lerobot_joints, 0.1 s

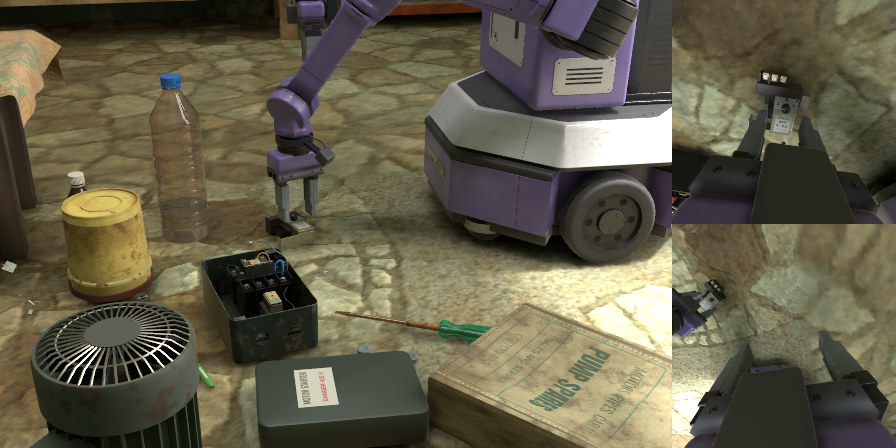R joints 127 44 58 108 85 93 -154, 477 -178 283, 0 0 -100, 0 -100 0, 94. L joints 114 -14 16 77 -5 -43 -23, 531 58 54, 0 0 -100, -92 -39 0, 46. Torso joints 11. Camera 619 1444 661, -11 -90 -42, -99 12 -1
{"right_j1.pos": 126.9, "right_j2.pos": 43.8, "right_j3.pos": 57.6, "right_j4.pos": 107.7, "right_j5.pos": 85.5, "right_j6.pos": 93.4, "right_j7.pos": -154.0, "right_grip.pos": 100, "left_j1.pos": 113.8, "left_j2.pos": -13.7, "left_j3.pos": 16.5, "left_j4.pos": 77.5, "left_j5.pos": -5.0, "left_j6.pos": -43.4, "left_j7.pos": -23.5, "left_grip.pos": 49, "t1.pos": 10.9}

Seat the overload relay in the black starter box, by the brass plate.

{"right_j1.pos": 126.9, "right_j2.pos": 43.8, "right_j3.pos": 57.6, "right_j4.pos": 107.7, "right_j5.pos": 85.5, "right_j6.pos": 93.4, "right_j7.pos": -154.0, "right_grip.pos": 100, "left_j1.pos": 111.5, "left_j2.pos": -14.2, "left_j3.pos": 15.6, "left_j4.pos": 76.4, "left_j5.pos": -5.6, "left_j6.pos": -41.3, "left_j7.pos": -23.5, "left_grip.pos": 49, "t1.pos": 11.0}
